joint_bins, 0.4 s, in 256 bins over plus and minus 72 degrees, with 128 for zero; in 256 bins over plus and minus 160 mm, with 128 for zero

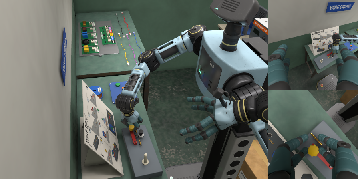R joints 60 12 -80 75 65 -105 -79, 426 -70 93, -22 -28 -93, -77 63 0, 20, tips 18 -18 131, 19 18 131, -19 20 132, -19 -20 132. L joints -23 57 84 139 -67 90 -83, 328 332 510, 74 -44 -51, -45 -89 10, 112, tips 19 66 131, 19 -66 131, -19 -66 131, -19 66 131. Torso joints 785. Base. Camera 596 837 1056, -15 -77 -62, -98 18 1

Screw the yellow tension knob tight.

113 137 151 135 133 137 203 45 128 128 128 128 128 128 128 127 128 128 128 128 128 128 128 128 128 128 128 255 128 128 128 128 128 128 128 128 128 128 128 128 128 128 128 128
